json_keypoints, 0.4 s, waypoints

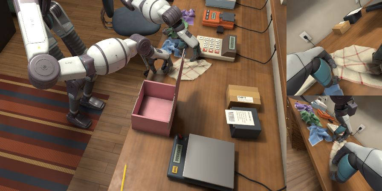R 644 -37 771, 2 2 -100, 69 72 2, 30, tips 22 33 153, 30 83 154, 5 84 155. L 751 126 771, 3 1 -100, -100 1 -3, 31, tips 21 -33 153, 30 -84 154, 6 -83 155. Base. Camera 1004 -1024 1743, -28 60 -75, 91 42 0
{"right": {"points": [641.5, -39.5, 890.8, 626.3, -55.3, 770.2, 660.8, -19.5, 771.4], "thumb": [21.6, 33.1, 152.8], "index": [29.8, 83.0, 154.3], "middle": [5.5, 83.5, 154.5]}, "left": {"points": [746.7, 125.6, 891.3, 725.3, 126.8, 770.6, 775.8, 126.2, 772.2], "thumb": [21.4, -32.6, 153.1], "index": [29.5, -83.7, 154.4], "middle": [5.9, -83.5, 154.7]}, "base": [0.0, 0.0, 0.000]}

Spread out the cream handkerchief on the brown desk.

{"right": {"points": [641.0, -40.0, 886.7, 636.3, -44.9, 766.5, 650.2, -30.5, 767.0], "thumb": [23.6, 59.1, 145.8], "index": [29.8, 66.7, 150.0], "middle": [6.5, 73.8, 151.3]}, "left": {"points": [746.4, 125.5, 887.3, 740.6, 126.6, 767.0, 760.6, 126.3, 767.7], "thumb": [23.5, -56.1, 146.9], "index": [29.5, -69.4, 150.1], "middle": [6.0, -74.7, 151.4]}, "base": [0.0, -0.1, 0.000]}
